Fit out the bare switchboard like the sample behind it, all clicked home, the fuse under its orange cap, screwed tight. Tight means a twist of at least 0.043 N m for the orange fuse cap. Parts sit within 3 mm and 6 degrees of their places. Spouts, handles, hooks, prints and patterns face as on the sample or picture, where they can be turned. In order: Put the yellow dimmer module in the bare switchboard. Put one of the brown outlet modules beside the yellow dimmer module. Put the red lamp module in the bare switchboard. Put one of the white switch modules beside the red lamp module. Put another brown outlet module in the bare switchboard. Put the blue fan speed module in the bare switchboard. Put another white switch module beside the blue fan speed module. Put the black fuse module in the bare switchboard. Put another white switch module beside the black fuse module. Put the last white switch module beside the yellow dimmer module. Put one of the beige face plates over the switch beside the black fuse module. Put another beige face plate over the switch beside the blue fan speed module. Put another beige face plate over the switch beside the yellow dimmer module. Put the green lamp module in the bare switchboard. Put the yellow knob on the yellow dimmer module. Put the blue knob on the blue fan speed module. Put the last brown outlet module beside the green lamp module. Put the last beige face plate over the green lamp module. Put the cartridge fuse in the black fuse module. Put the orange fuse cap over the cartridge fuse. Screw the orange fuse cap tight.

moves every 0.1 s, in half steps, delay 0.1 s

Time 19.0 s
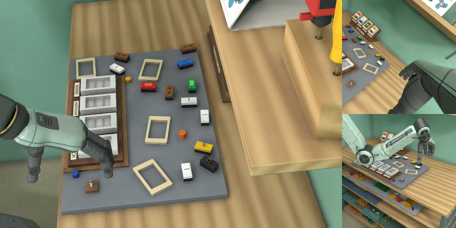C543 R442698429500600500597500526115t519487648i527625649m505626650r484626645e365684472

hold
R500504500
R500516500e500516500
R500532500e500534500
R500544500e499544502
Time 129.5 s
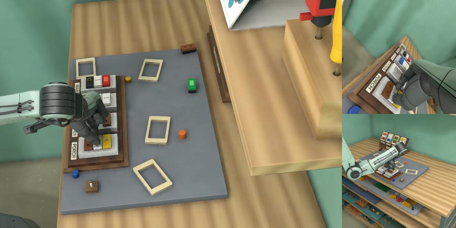C543 R441749501527596502492500600002t519541649i521572649m508552587r487548577e358718500

R583470540498510516500t500452499i499544499m500500503
R599478550499512519500i500528496
R606490553501514520500
R600504548501514520500
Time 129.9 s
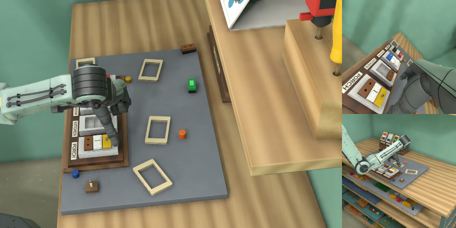C543 R457744508516599500499500600072t519495650i519618650m508552590r487548579e374712498

R587514541501512515500
R571522533500510511500
R549532523502508507500
R529532513501504503500
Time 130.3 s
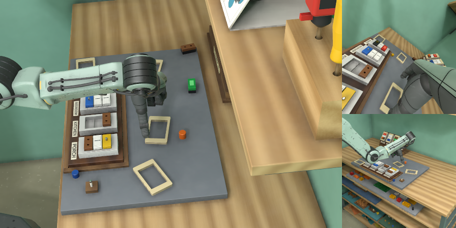C543 R476747518502600499508500600078t519490648i519622649m508552590r487548579e393701500

R511520504500502500500
R502504501
hold
R500500500
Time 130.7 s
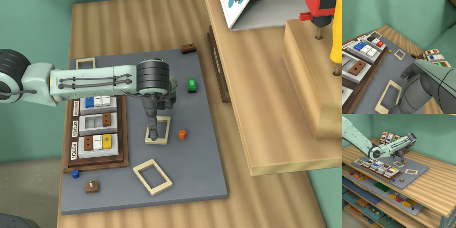C543 R480752519499600500510500600078t519490648i519622649m508552590r487548579e397698500

R501506498
R501518498
R501526498
R500530500
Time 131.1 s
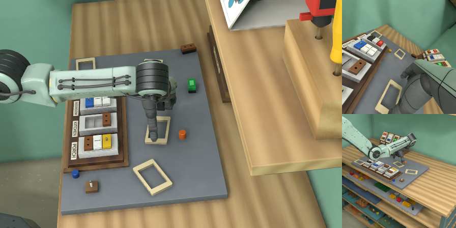C543 R480753519500600500510500600078t519490648i519622649m508552590r487548579e397698500

R500530500
R500526500
R500520500t500504500i500497500
R500512500t500508500i500493500
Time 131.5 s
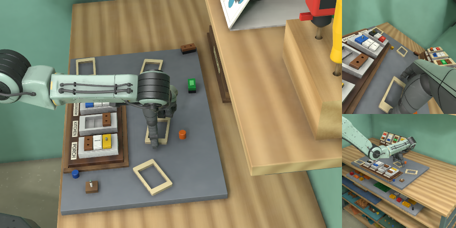C543 R480760519500600500510500599078t519490648i519622649m508552590r487548579e397698500

R500506500t500510500i500491500
Rt500511500i500494500
Rt500506500i500492501
Rt500503501i500496501
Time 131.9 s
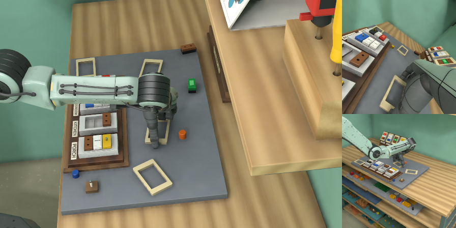C543 R480761519500600500510500600067t520498648i519615649m508552590r487548579e397698500

Rt500506501i500491501m500500499r500500499
Rt500510501i501488501m500499496r500500497
Rt500513501i501486502r500500496
Rm500500496
